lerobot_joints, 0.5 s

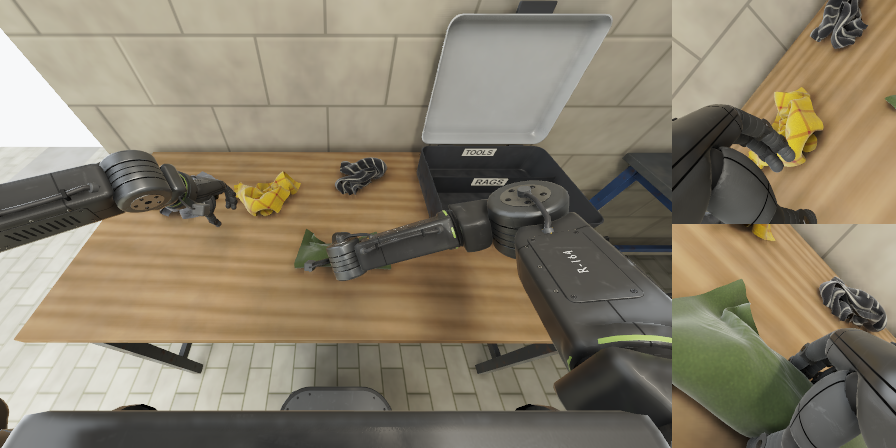R joints 76 19 -115 105 26 -74 108, 476 -6 16, 6 0 -100, 100 2 6, 52, tips 14 11 105, 17 75 106, 3 76 105, -11 76 102, -23 76 91. L joints 94 72 -102 124 60 -54 47, 486 251 182, 0 0 -100, -97 26 0, 40, tips 12 -13 104, 20 -65 105, 5 -65 105, -8 -34 56, -18 -33 50. Torso joints 760. Base. Head 0 52. Camera 129 2 603, 61 0 -79, 0 -100 0
{"right_j1.pos": 76.3, "right_j2.pos": 18.8, "right_j3.pos": -115.3, "right_j4.pos": 104.9, "right_j5.pos": 25.6, "right_j6.pos": -73.6, "right_j7.pos": 108.2, "right_grip.pos": 65, "right_thumb_x.pos": 14.0, "right_thumb_y.pos": 10.5, "right_thumb_z.pos": 105.3, "right_index_x.pos": 16.8, "right_index_y.pos": 75.1, "right_index_z.pos": 106.1, "right_middle_x.pos": 3.1, "right_middle_y.pos": 75.7, "right_middle_z.pos": 105.2, "right_ring_x.pos": -10.9, "right_ring_y.pos": 76.0, "right_ring_z.pos": 102.1, "right_little_x.pos": -23.4, "right_little_y.pos": 75.8, "right_little_z.pos": 91.1, "left_j1.pos": 93.9, "left_j2.pos": 72.3, "left_j3.pos": -102.3, "left_j4.pos": 123.8, "left_j5.pos": 59.6, "left_j6.pos": -54.2, "left_j7.pos": 47.0, "left_grip.pos": 49, "left_thumb_x.pos": 12.1, "left_thumb_y.pos": -12.9, "left_thumb_z.pos": 104.5, "left_index_x.pos": 19.9, "left_index_y.pos": -65.2, "left_index_z.pos": 105.2, "left_middle_x.pos": 5.4, "left_middle_y.pos": -65.5, "left_middle_z.pos": 105.5, "left_ring_x.pos": -8.2, "left_ring_y.pos": -33.7, "left_ring_z.pos": 55.8, "left_little_x.pos": -17.6, "left_little_y.pos": -33.1, "left_little_z.pos": 50.2, "t1.pos": 759.8, "forward.pos": 0.0, "left.pos": 0.0, "turn_left.pos": 0.0, "pan.pos": 0.0, "tilt.pos": 52.0}

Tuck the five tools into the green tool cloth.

{"right_j1.pos": 76.3, "right_j2.pos": 18.8, "right_j3.pos": -115.2, "right_j4.pos": 105.0, "right_j5.pos": 25.6, "right_j6.pos": -73.7, "right_j7.pos": 108.2, "right_grip.pos": 45, "right_thumb_x.pos": 15.5, "right_thumb_y.pos": 40.8, "right_thumb_z.pos": 97.1, "right_index_x.pos": 17.1, "right_index_y.pos": 54.8, "right_index_z.pos": 103.6, "right_middle_x.pos": 3.7, "right_middle_y.pos": 60.7, "right_middle_z.pos": 103.6, "right_ring_x.pos": -10.9, "right_ring_y.pos": 68.4, "right_ring_z.pos": 102.0, "right_little_x.pos": -23.1, "right_little_y.pos": 68.0, "right_little_z.pos": 91.5, "left_j1.pos": 93.9, "left_j2.pos": 72.3, "left_j3.pos": -102.3, "left_j4.pos": 123.8, "left_j5.pos": 59.6, "left_j6.pos": -54.2, "left_j7.pos": 47.0, "left_grip.pos": 50, "left_thumb_x.pos": 12.3, "left_thumb_y.pos": -13.4, "left_thumb_z.pos": 104.5, "left_index_x.pos": 19.9, "left_index_y.pos": -65.1, "left_index_z.pos": 105.2, "left_middle_x.pos": 5.3, "left_middle_y.pos": -65.2, "left_middle_z.pos": 105.4, "left_ring_x.pos": -8.3, "left_ring_y.pos": -33.9, "left_ring_z.pos": 54.9, "left_little_x.pos": -17.8, "left_little_y.pos": -33.1, "left_little_z.pos": 50.0, "t1.pos": 759.8, "forward.pos": 0.0, "left.pos": 0.0, "turn_left.pos": 0.0, "pan.pos": 0.0, "tilt.pos": 51.9}
